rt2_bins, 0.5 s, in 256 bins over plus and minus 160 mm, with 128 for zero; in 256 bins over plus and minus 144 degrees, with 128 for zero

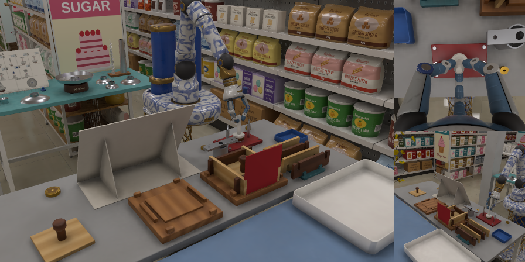R 507 -7 118, 41 0 -91, -47 -86 -21, 16, tips 0 -16 145, 13 8 145, -14 8 145. Base. Camera 1604 -944 700, -76 50 -41, 55 83 -1

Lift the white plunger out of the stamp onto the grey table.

0 159 142 140 128 129 130 255 128 128 128 127 128 128 129 127 128 128 128 128
